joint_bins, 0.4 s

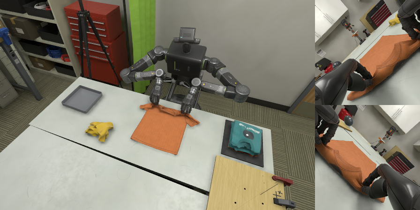R joints 79 38 -68 141 19 -99 69, 489 -90 41, 35 0 -94, 92 18 35, 0, tips 16 36 125, 21 50 126, 8 49 126, -13 47 121, -28 48 109. L joints 104 48 -94 142 26 -87 86, 492 118 41, 35 1 -94, -92 17 -35, 0, tips 17 -41 125, 23 -54 126, 8 -51 127, -13 -47 121, -28 -49 109. Torso joints 101. Base. Camera 1369 230 1026, -64 -23 -73, -36 93 2

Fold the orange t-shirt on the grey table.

127 129 121 130 121 129 131 0 128 128 128 128 128 128 128 128 128 128 128 128 128 128 128 123 128 124 131 118 126 131 0 128 128 128 128 128 128 128 128 128 128 128 128 128 128 128 129 128 128 128
